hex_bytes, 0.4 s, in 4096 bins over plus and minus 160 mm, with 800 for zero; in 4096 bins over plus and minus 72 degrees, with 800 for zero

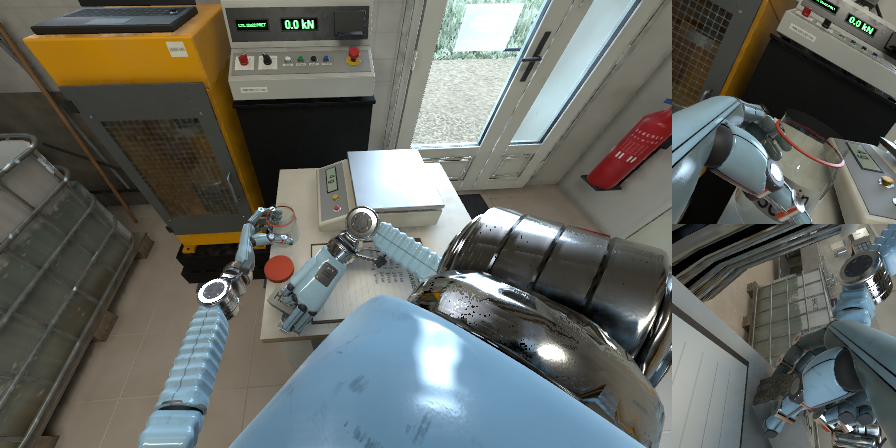R -89 556 227, -48 85 22, -45 -2 -89, 36, tips 16 64 128, 26 116 128, 8 117 129, -9 61 64, -21 62 55. L -149 534 440, 83 36 42, 42 9 -90, 79, tips 16 -41 128, 25 -137 127, 7 -136 127, -11 -132 123, -28 -134 107. Camera 584, 0 76 65, 100 0 0

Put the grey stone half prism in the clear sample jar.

7C77EC7A7800800800CF18008008008008008007F47F27F57F78087CE7F280F7CF80080080080080080067E800800800800800800800800800800800800800800800
